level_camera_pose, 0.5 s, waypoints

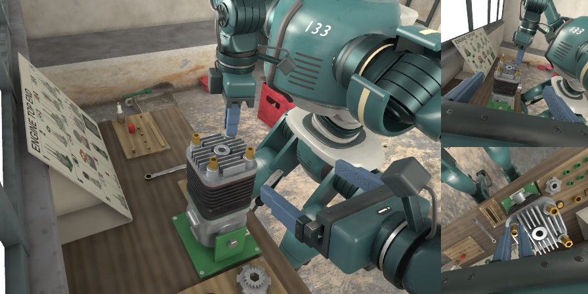R 43 368 518, 1 100 -1, 15 -1 -99, 12. L 131 293 298, -44 26 86, 89 0 46, 110. Base. Camera 1366, 4 63 78, 100 -6 0
R511592379501600499515499401012 L533573325456526586589500546110 B500500500

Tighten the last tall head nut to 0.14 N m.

R511592379501600499458500409008
